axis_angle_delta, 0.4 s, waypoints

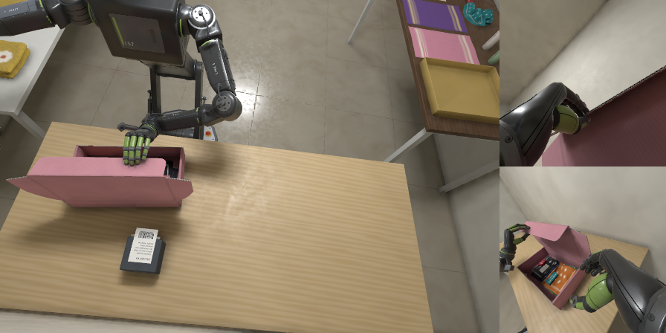R 522 -366 265, -32 69 -65, 91 42 -1, 55, tips 15 12 124, 21 82 125, 4 82 125, -12 83 122, -28 85 109. L 565 67 287, 100 5 -5, -5 0 -100, 0, tips 16 -40 124, 20 -54 125, 3 -56 127, -12 -54 121, -27 -55 109. Base. Camera 910 390 1082, -43 5 -90, -8 99 10

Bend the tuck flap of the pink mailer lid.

right position: 0.1 0.0 0.0; gripper: 5.6; thumb: 0.0 0.0 0.0; index: 0.0 0.0 0.0; middle: 0.0 0.0 0.0; ring: 0.0 0.0 0.0; little: 0.0 0.0 0.0
left position: 0.4 0.0 -1.3; rotation: -0.12 0.99 -0.04 1.9; thumb: 0.3 -1.6 -0.6; index: 0.0 1.1 -0.4; middle: 0.1 1.3 -0.6; ring: 0.1 0.5 -0.2; little: 0.0 0.0 0.0
base: 0.0 0.0 0.0
